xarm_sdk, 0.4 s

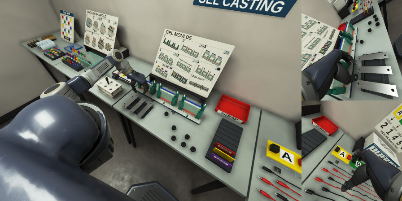R 452 -359 204, 0 0 -100, 100 0 0, 96, tips 15 -12 123, 21 106 124, 4 106 125, -13 107 122, -28 104 102. L 478 420 98, 1 -3 -100, -49 87 -3, 38, tips 15 -20 124, 24 -73 125, 6 -73 126, -10 -40 66, -21 -40 59. Base. Head 37 49. Camera 95 48 618, 52 40 -75, 60 -80 0
right.set_servo_cartesian([452.4, -359.1, 203.7, -179.9, 0.2, 89.9])
right.set_gripper_position(850)
right.move_thumb(14.9, -12.0, 123.1)
right.move_index(21.1, 105.6, 124.2)
right.move_middle(4.0, 106.3, 125.3)
right.move_ring(-12.5, 106.7, 121.6)
right.move_little(-28.2, 104.4, 102.2)
left.set_servo_cartesian([477.9, 420.1, 98.4, -178.5, -0.4, -150.6])
left.set_gripper_position(333)
left.move_thumb(15.1, -20.4, 124.5)
left.move_index(23.7, -72.9, 125.1)
left.move_middle(6.0, -73.2, 125.6)
left.move_ring(-9.8, -40.4, 66.0)
left.move_little(-21.2, -39.5, 59.1)
base.move(0.0, 0.0, 0.0)
head.move(37.1, 48.7)

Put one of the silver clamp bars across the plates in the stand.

right.set_servo_cartesian([452.3, -359.1, 203.4, -179.8, 0.2, 89.9])
left.set_servo_cartesian([440.9, 408.2, 68.0, -179.4, -0.4, -175.9])
left.set_gripper_position(330)
left.move_thumb(15.4, -20.6, 124.4)
left.move_index(23.6, -72.8, 125.9)
left.move_middle(5.9, -73.3, 125.5)
left.move_ring(-9.8, -40.6, 65.7)
left.move_little(-21.8, -39.7, 59.1)
base.move(0.0, -0.1, 0.0)
